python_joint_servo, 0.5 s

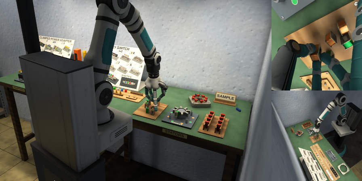R joints -2 14 127 0 30 -106, 514 15 76, 17 0 -98, -30 95 -5, 16, tips 0 -16 146, 98 -32 141, 8 12 145, -10 14 148, -95 -31 143. Torso joints 630. Base. Camera -477 -632 644, 72 57 -40, 62 -78 0
arm.servo_j([-0.030, 0.239, 2.211, 0.001, 0.515, -1.848])
arm.gripper.move(0.016)
arm.move_thumb(0.000, -0.016, 0.146)
arm.move_index(0.098, -0.032, 0.141)
arm.move_middle(0.008, 0.012, 0.145)
arm.move_ring(-0.010, 0.014, 0.148)
arm.move_little(-0.095, -0.031, 0.143)
torso.move(0.630)
base.move(0.000, 0.000, 0.000)

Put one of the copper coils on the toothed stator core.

arm.servo_j([0.103, 0.169, 2.270, -0.270, 0.513, -0.963])
arm.gripper.move(0.001)
arm.move_thumb(0.000, -0.003, 0.139)
arm.move_index(0.099, -0.032, 0.140)
arm.move_middle(0.004, 0.008, 0.143)
arm.move_ring(-0.001, 0.000, 0.138)
arm.move_little(-0.099, -0.033, 0.140)
